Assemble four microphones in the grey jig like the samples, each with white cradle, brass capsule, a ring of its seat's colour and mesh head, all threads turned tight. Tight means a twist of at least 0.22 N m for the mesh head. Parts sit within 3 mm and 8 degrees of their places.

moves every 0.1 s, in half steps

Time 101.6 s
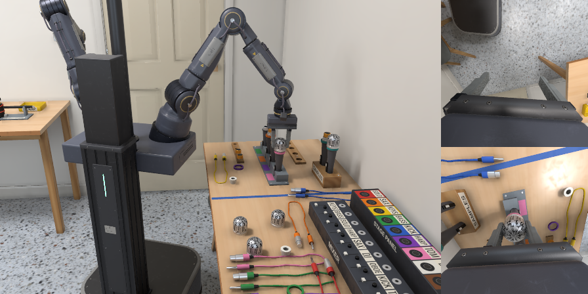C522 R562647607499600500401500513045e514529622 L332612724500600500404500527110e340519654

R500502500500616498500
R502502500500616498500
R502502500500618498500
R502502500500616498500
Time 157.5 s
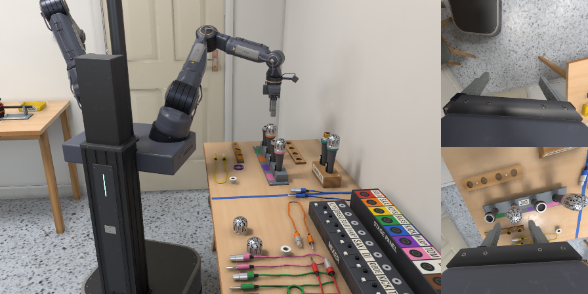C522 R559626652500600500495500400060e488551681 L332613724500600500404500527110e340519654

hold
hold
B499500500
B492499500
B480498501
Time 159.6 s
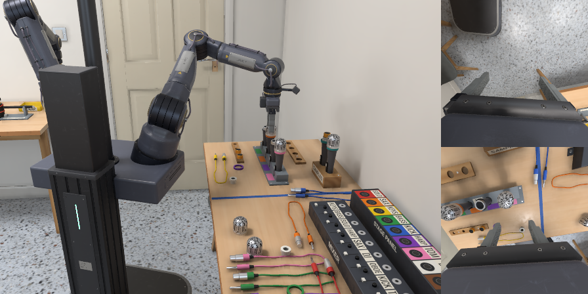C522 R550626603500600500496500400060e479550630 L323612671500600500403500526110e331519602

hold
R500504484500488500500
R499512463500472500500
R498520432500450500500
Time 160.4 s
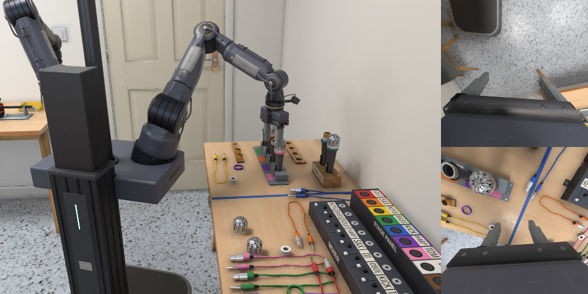C522 R550634579500600500555500417060e491541617 L323613671500600500403500526110e331519602

R498534388500412500500e561470416
R498534388500412500500
R498534388500414500484
R498534390500416500500
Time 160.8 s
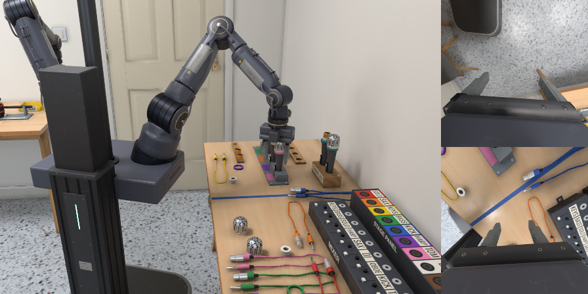C522 R550641556500600500594500465060e504536598 L323612671500600500403500526110e331519602

R498534390500414500500
R498534388500412498500
R498534390500414498500e550522420
R497536386500414500500
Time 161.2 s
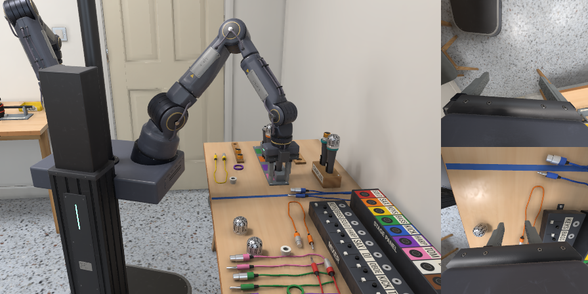C522 R550649533500600500597500526044e515537579 L323612671500600500403500526110e331519602

R498536388500414500500
R496534388498414500500
R496534390499416498500
R496534388500414500500
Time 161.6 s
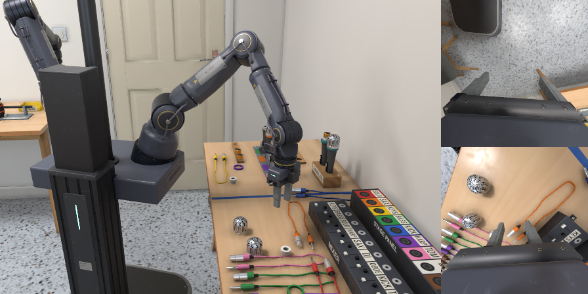C522 R550657511500600500564500577044e524545562 L323612671500600500403500526110e331519602

R498534390500414500500
R497538392500416500500
R497540403500422498500
R496536431499442498500e509542445
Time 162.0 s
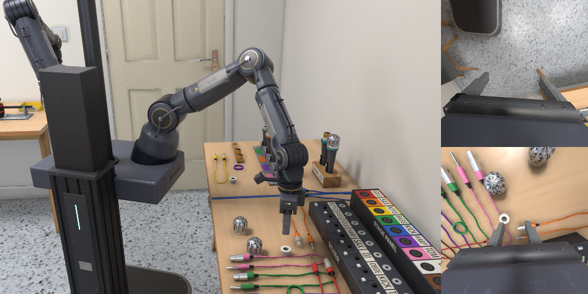C522 R550665489500600501510499600044e528556544 L323612671500600500403500526110e331519602

R497528462499464498500
R499516485498482500500
hold
hold
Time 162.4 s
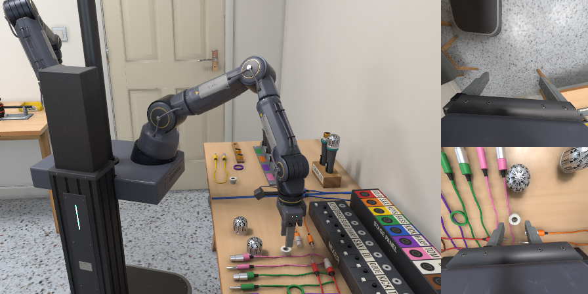C522 R549669484500600500492500600044e529560540 L323612671500600500403500526110e331519602

hold
hold
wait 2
R500498502
hold
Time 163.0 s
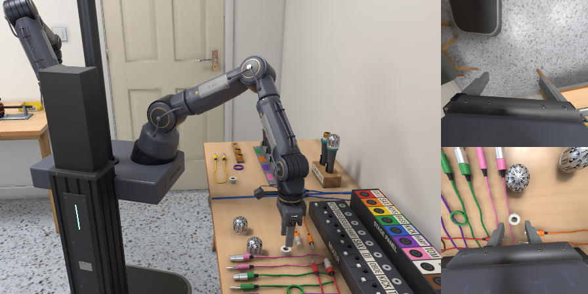C522 R549669484500600500493500600044e529560540 L323612671500600500403500526110e331519602

hold
hold
R498506500
R500516500
R500530500
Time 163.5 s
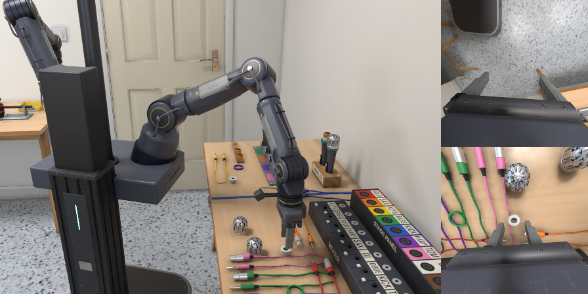C522 R550671484500600500493500600044e529561540 L323612671500600500403500526110e331519602

R500538500
R498534500
R498524500
hold
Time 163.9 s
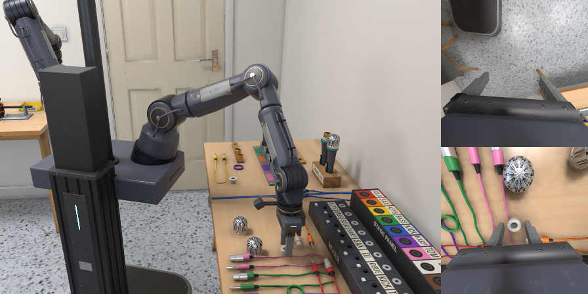C522 R550678484500600500493500600044e531565538 L323612671500600500403500526110e331519602

hold
hold
R498500501500500500473
hold
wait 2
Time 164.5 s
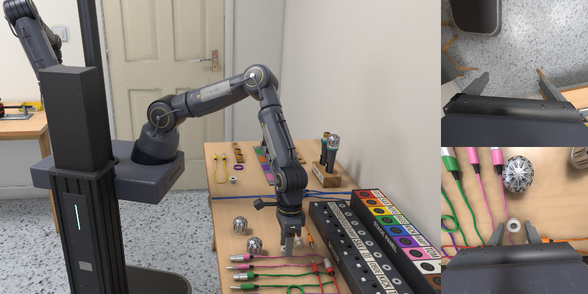C522 R549678484500600500493500600038e531565538 L323612671500600500403500526110e331519602

hold
hold
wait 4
R501486506
R502472519
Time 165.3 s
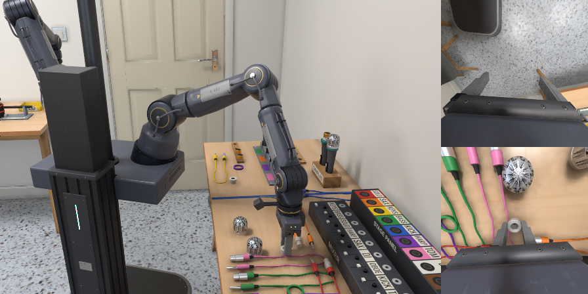C522 R550677484500600500493500600029e531565538 L323612671500600500403500526110e331519602

R503460548
R504456577
R505456598
R508458605
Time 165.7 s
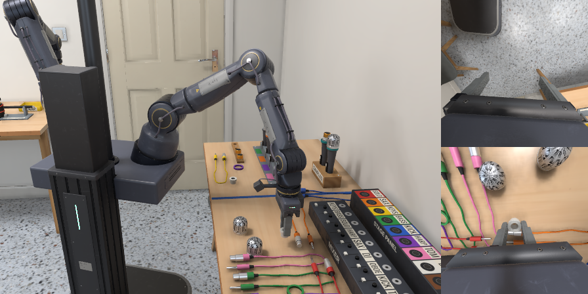C522 R551669498500600500493500600029e528554548 L323612671500600500403500526110e331519602

R508458605
R508458605
R506458604e466452564
R506460604e463456561
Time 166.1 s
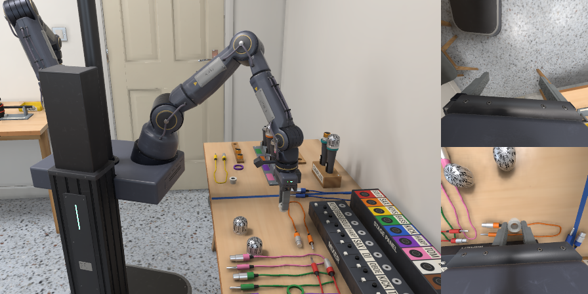C522 R552660521500600499493501600029e521542562 L323612671500600500403500526110e331519602

R506460602e460458554
R506460602
R508458605
R506460602
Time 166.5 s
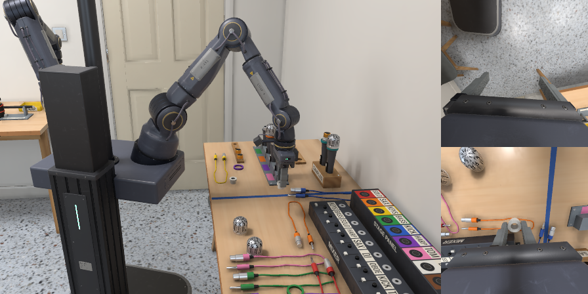C522 R554652543500600500493500600029e512534572 L323612671500600500403500526110e331519602

R506460602
R508460603
R508460603
R508460605
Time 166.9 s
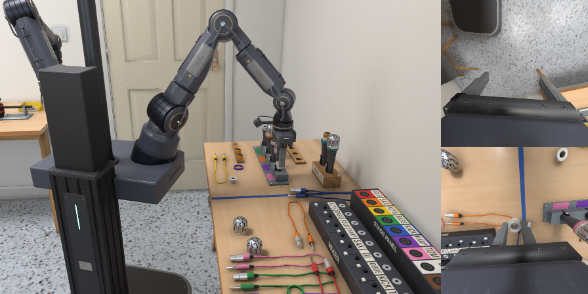C522 R555643564500600500493500600029e503528578 L323612671500600500403500526110e331519602

R506460602
R506460604
R508458605e476494533
R508458605e478498538
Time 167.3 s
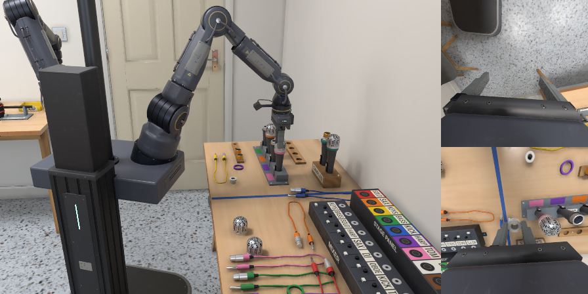C522 R557635586500600500493500600029e497526584 L323612671500600500403500526110e331518602

R508460603e481502537
R506460602e485506536
R506460602e489508538
R508462605e492514543
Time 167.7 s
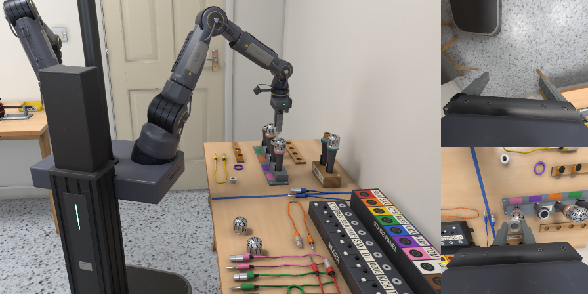C522 R558627608500600499493501600029e494526592 L323612671500600500403500526110e331519602

R508482605e498524551
R506508596e507532557
R505546571e515538555
R504574542e521542548
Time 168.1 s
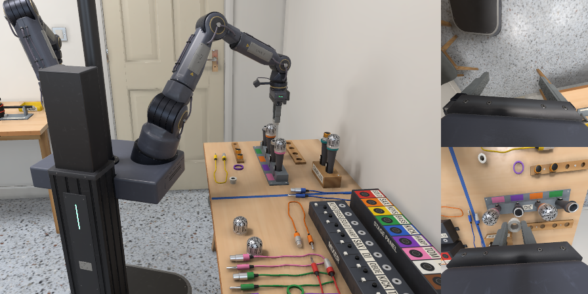C522 R559628628500600499493501600029e495533603 L323612671500600500403500526110e331518602

R502572517
R500548502
R499524496
hold
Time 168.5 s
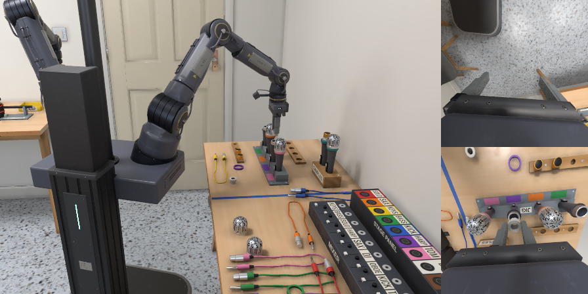C522 R560639630500600500493500600029e498538608 L323612671500600500403500526110e331518602

hold
hold
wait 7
R499510496
R499524496
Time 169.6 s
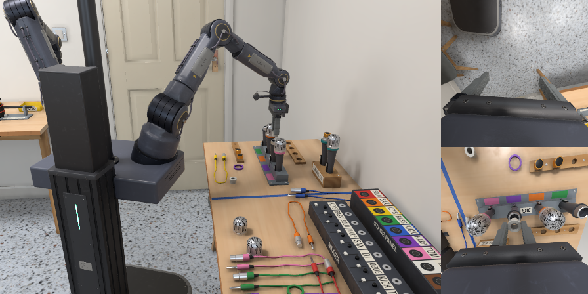C522 R560641630500600500493500600029e498538608 L323613671500600500403500526110e331518602

R499534498
R498536500
R499530498
R500520498
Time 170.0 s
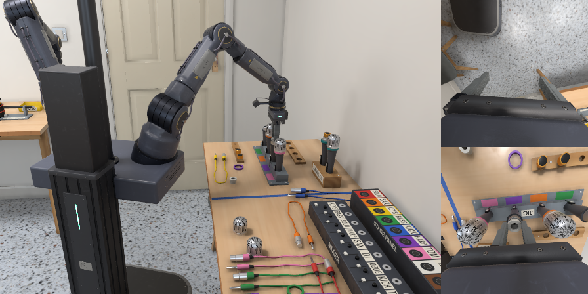C522 R560648630500600500493500600029e500541610 L323613671500600500403500526110e331518602

R500510498
hold
hold
R498500500500500500515
hold
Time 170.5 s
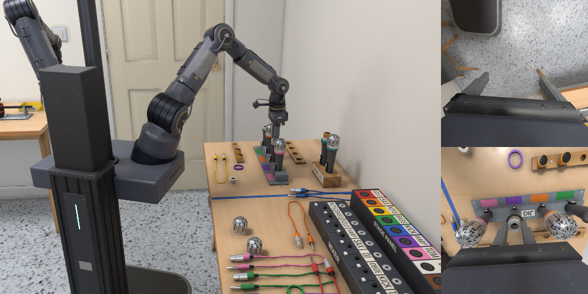C522 R560648630500600500493500600029e501542611 L323613671500600500403500526110e331518602

hold
hold
R500498498
hold
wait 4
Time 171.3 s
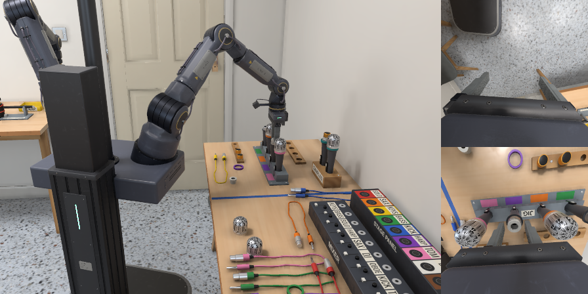C522 R560649630500600500493500600044e501542611 L323612671500600500403500526110e331518602

R499482498
R497466497
R484454488
R469458476
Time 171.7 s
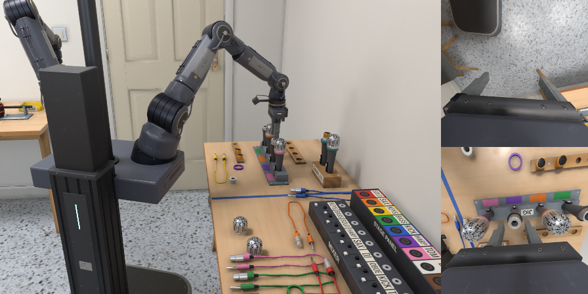C522 R559643629500600500493500600044e498539608 L323612671500600500403500526110e331518602

R450488461
R432524451
R421546442500500500500
R418550439
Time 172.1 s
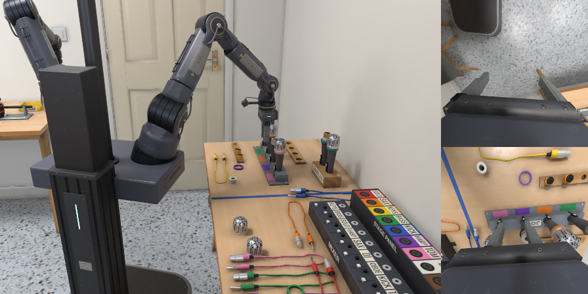C522 R546646620500600500493500600044e493531602 L323613671500600500403500526110e331518602

R420548441
R421548442
R418548439
R420548440
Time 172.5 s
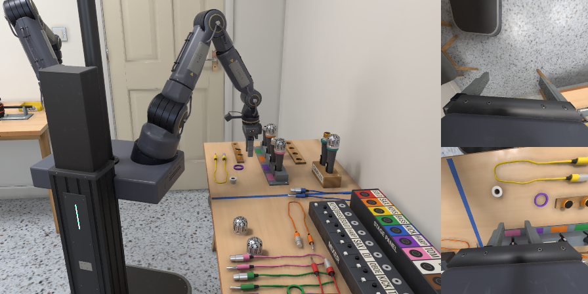C522 R529656607500600500493500600044e493529598 L323613671500600500403500526110e331518602

R425548445
R430548448
R453542466
R476534482
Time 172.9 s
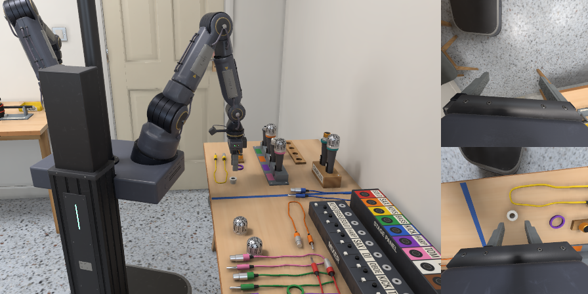C522 R515666598500600500493500600044e499531595 L323613671500600500403500526110e331518602

R493518494
hold
R499500498
hold
hold
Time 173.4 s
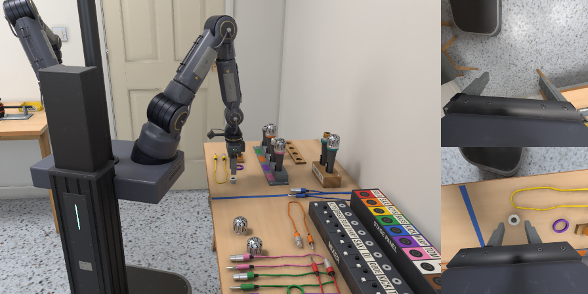C522 R514669597500600500493500600044e502533595 L323613671500600500403500526110e331518602

hold
R500506498
R501516496
R501530496
R501538496
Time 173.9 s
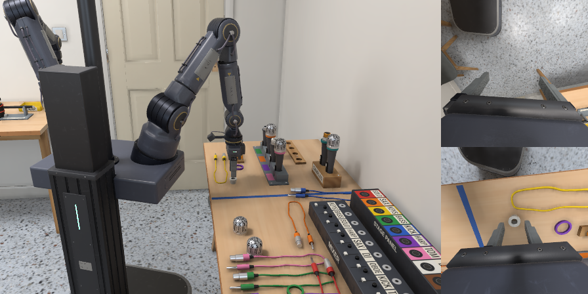C522 R515672597500600500493500600044e506536596 L323613671500600500403500526110e331518602

R500534498
R499524498
hold
hold
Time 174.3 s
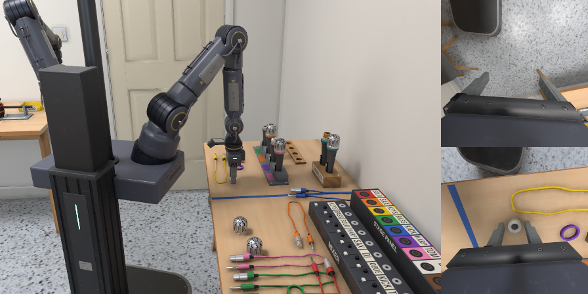C522 R514678596500600500493500600044e511541596 L323612671500600500403500526110e331518602

hold
R500500498500500500473
hold
hold
hold
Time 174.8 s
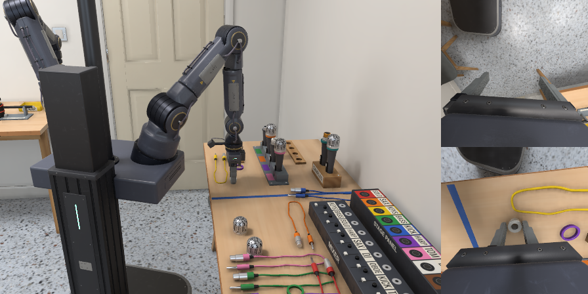C522 R515678596500600500493500600029e511541596 L323613671500600500403500526110e331518602

hold
hold
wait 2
R500484500
R503464505
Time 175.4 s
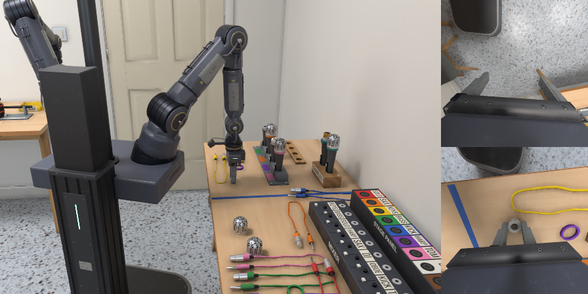C522 R515677596500600500493500600029e510540596 L323612671500600500403500526110e331518602

R511442523
R523430543
R534430564
R541438576e429480536
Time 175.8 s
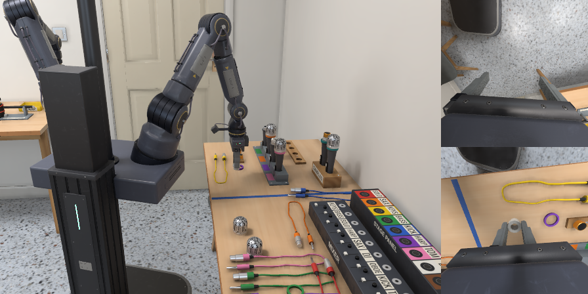C522 R519664605500600500493500600029e495531600 L323613671500600500403500526110e331518602

R546448583
R549452588
R549452588
R547452585
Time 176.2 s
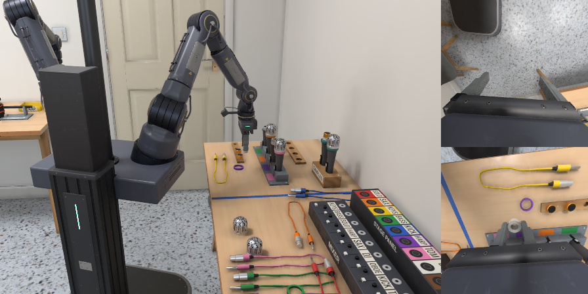C522 R529653623500600500493500600029e486531607 L323613671500600500403500526110e331518602

R547452585
R547454587
R546454589
R547454585
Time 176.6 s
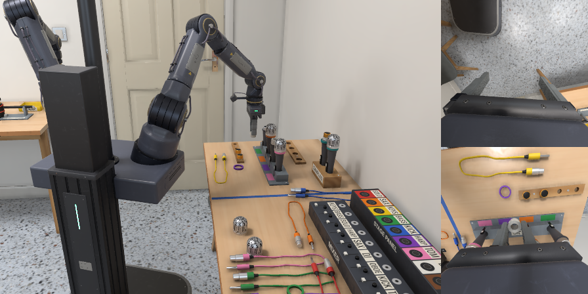C522 R538643642500600500493500600029e485535613 L323613671500600500403500526110e331518602

R547452585
R547454585
R548454590
R549464588
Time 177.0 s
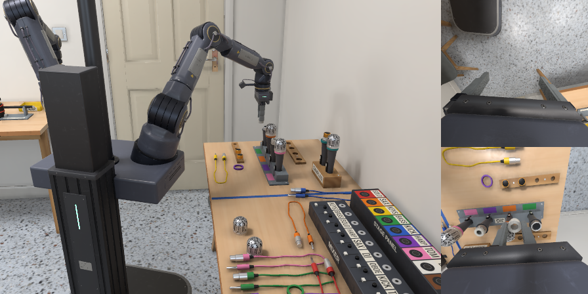C522 R548634660500600499493501600029e489543620 L323613671500600500403500526110e331518602

R544494581
R538526571
R525540543
R510536517e508538518
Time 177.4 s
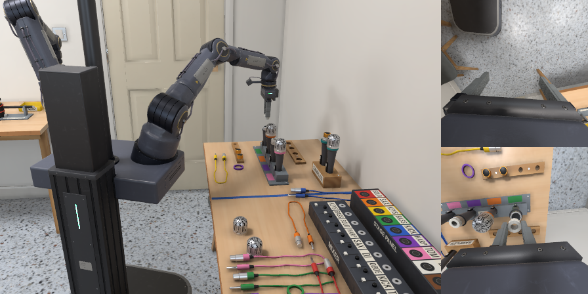C522 R556637674499600499493501600029e497558627 L323613671500600500403500526110e331518602

R501518502
hold
hold
hold
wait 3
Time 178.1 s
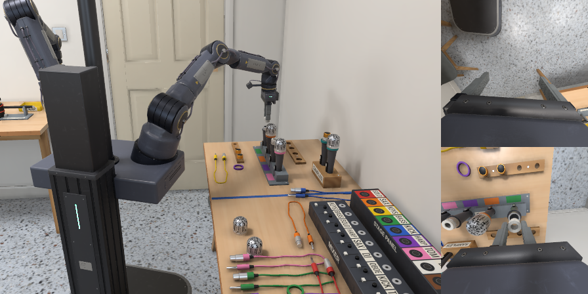C522 R556639675500600500493500600029e497560628 L323613671500600500403500526110e331518602

R499512498
R499524498
R499534498
R499534498
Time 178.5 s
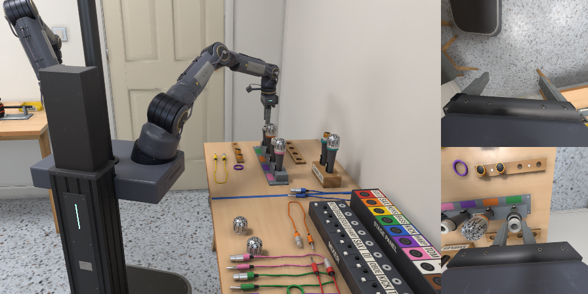C522 R556645675500600500493500600029e497561629 L323613671500600500403500526110e331518602

R499530498
R499520498
R499510498
R500502498
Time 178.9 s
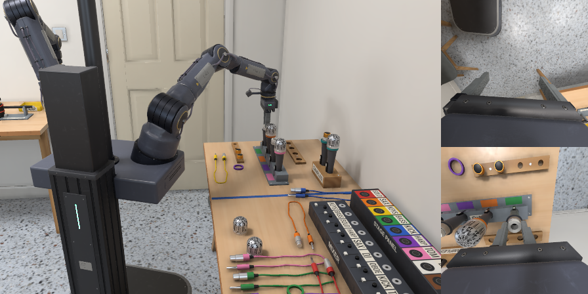C522 R556648675500600500493500600029e497563630 L323613671500600500403500526110e331518602

hold
hold
R500500498500500500515
hold
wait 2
